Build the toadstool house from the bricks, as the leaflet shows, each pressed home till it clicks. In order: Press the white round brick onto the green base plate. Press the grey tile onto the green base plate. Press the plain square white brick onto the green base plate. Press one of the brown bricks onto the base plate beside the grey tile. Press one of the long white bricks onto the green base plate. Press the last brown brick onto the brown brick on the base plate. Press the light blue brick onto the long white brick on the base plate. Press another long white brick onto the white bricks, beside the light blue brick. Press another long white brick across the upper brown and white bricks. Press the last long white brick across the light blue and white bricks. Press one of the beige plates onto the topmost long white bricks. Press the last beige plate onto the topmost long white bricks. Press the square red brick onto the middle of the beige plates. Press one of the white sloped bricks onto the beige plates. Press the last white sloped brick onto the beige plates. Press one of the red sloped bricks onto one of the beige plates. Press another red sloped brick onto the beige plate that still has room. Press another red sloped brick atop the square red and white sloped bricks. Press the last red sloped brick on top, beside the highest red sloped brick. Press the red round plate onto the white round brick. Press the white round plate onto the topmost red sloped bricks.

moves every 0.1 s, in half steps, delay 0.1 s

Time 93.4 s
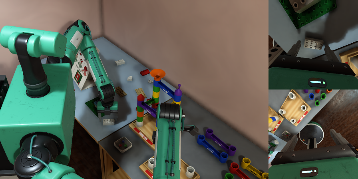C540 R533712414500600500509500400110e518671323 L471797535500600500600500503079e429689599

L498512498e512508497
Le508502498
hold
L498498498500500500473
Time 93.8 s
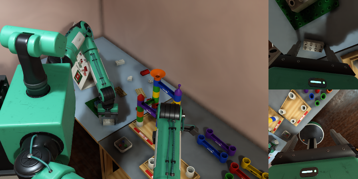C540 R533712414500600500509500400110e518671323 L471800535500600500600500503079e432690598

hold
hold
hold
L498494498
L498464498
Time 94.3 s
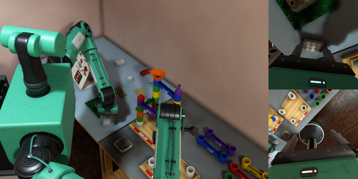C540 R533712414500600500509500400110e518671323 L471800535500600500600500503062e432690598

L498436500500504500500
L496438509500516500500
L494454520500528500500
L491466535500534500500
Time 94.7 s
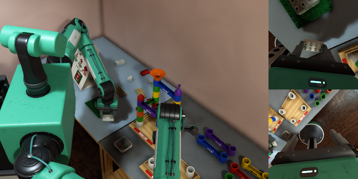C540 R533712414500600500509500400110e518671323 L471790536500600500600500498062e424686599

L488474548500534500500
L485478554500534500500
L484480557500536500500
L482484557502536500500e433484492
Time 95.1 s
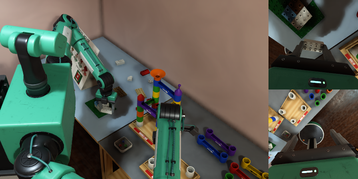C540 R533712414500600500509500400110e518671323 L469785544500600500597500476062e410681598

L481488555502534500500
L479492556500534500500
L479498556500536500500
L480504551500536500500
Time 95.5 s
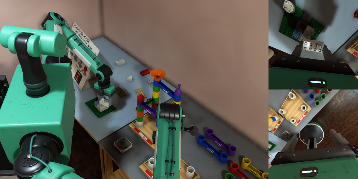C540 R533712414500600500509500400110e518671323 L465782558500600500586500449062e396677596

L483512545502534500500
L488518531502534500500
L493518516500532500500
L497510505500520500500
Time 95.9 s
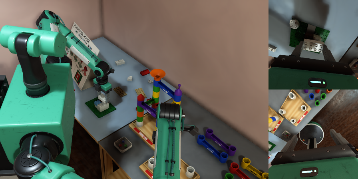C540 R533712414500600500509500400110e518671323 L462784567500600500572500430062e392674594

hold
L498498498
hold
L498500498
L498506498
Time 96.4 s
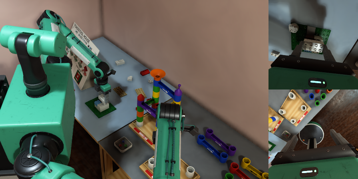C540 R533712414500600500509500400110e518671323 L461786569500600500563500422062e393674594

L500510498
L502508500
L502502500
L500500498
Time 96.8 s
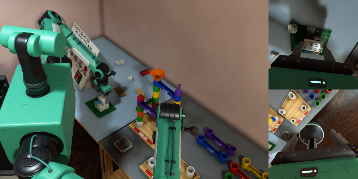C540 R533712414500600500509500400110e518671323 L461788569500600500563500422062e394674595

L497500495
L497500497
L502500500
L502500500
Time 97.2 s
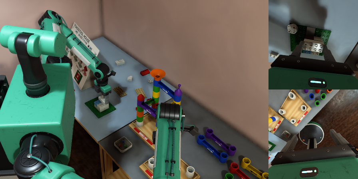C540 R533712414500600500509500400110e518671323 L461788569500600500563500422062e394674595

L500502498
L498502498
L496502501
hold
L498506498
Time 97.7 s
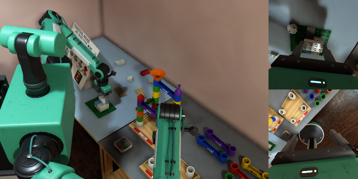C540 R533712414500600500509500400110e518671323 L462788569500600500563500422062e395674595

L498520498
L498536498e524520507
L498532498e520516506
L498532498
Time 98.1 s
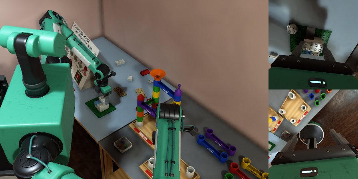C540 R533712413500600500509500400110e518671323 L462789569500600501563500422062e395675595

hold
hold
L498516498
L498500498
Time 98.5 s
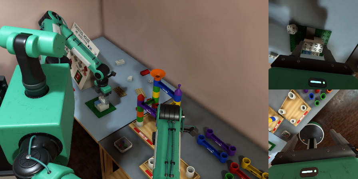C540 R533713413500600500509500400110e518671323 L462789569500600501563501422062e395675595

L498498498
L497498497498502500512
hold
hold
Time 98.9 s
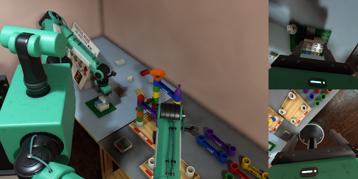C540 R533712414500600500509500400110e518671323 L462789569500600500562500422070e395675595

hold
L500492498
L500462498
L500432500
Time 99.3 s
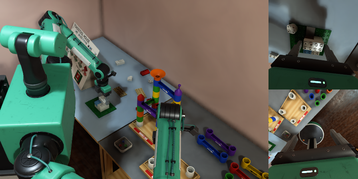C540 R533712414500600500509500400110e518671323 L461789569500600500562500422074e394675595

L513430514
L533444528500502500500
L559466547500504500500e524516509
L577486561500504500500e551524518
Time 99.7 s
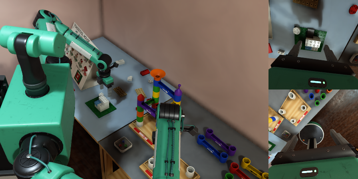C540 R533712414500600500509500400110e518671322 L467774573500600500561500421074e388672593

L584498568500504500500e566524521
L582502568502504500500e569522518
L580504567502506500500
L580504567
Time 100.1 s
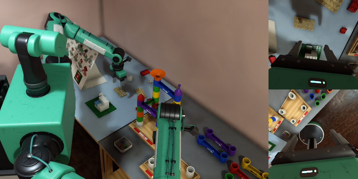C540 R533713414500600500509500400110e518671323 L485774588500600500559500419074e400677597

L582504568502504498500
L582504568502504498500
L582504568502504500500
L582504566502504500500
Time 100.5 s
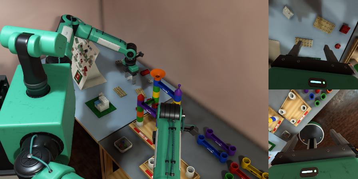C540 R533712414500600500509500400110e518671322 L503776604500600500556500417074e416681599

L582504566500504500500
L580504567502504500500e596516491
L568504557502504500500
L551500544502504498500
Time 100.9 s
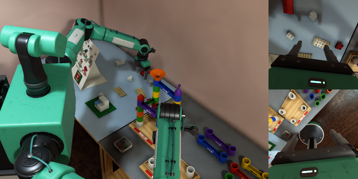C540 R533712414500600500509500400110e518671322 L521777618499600499553500415074e435686598

L524500524
L506498507
hold
hold
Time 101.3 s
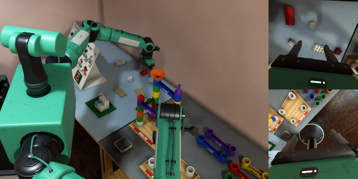C540 R533712414500600500509500400110e518671322 L526778623500600500552500415074e443687597

hold
hold
B498503500
B492510500
B483521500
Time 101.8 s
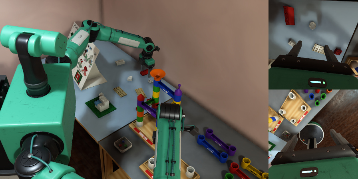C540 R533713414500600500509500400110e518671323 L526778623500600500552500415074e443687597

B474532500
B468540499
B464545499
B463547500
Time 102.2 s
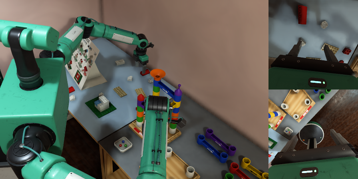C540 R521712425500600500509500400110e506671334 L515777635500600500552500415074e431687609

B464546500
B467541500
B473534500
B480525500
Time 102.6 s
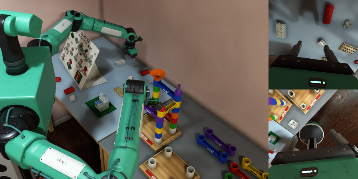C540 R504712444500600499509499400110e489671353 L497778653500600500552500415074e415687627

B489515500
hold
hold
hold
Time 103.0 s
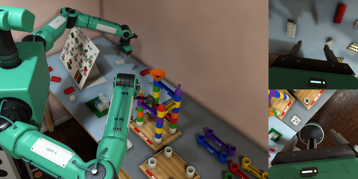C540 R498712451500600499509499400110e483671359 L491778660500600500552500415074e409687634

hold
hold
hold
hold
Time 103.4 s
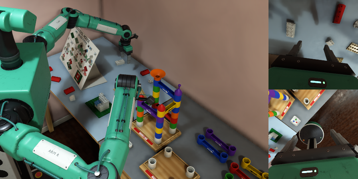C540 R498712451500600500509500400110e483671359 L491778660500600500552500415074e409687634

hold
hold
hold
L497484503500486500500
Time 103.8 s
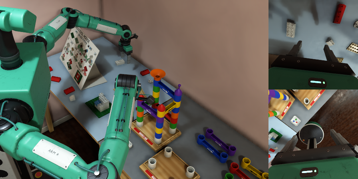C540 R498713451500600500509500400110e483671359 L492778660500600500552500415074e409687634

L493474508500470500505
L487482523500454500500
L481500537500442500500
L477514544500436500500
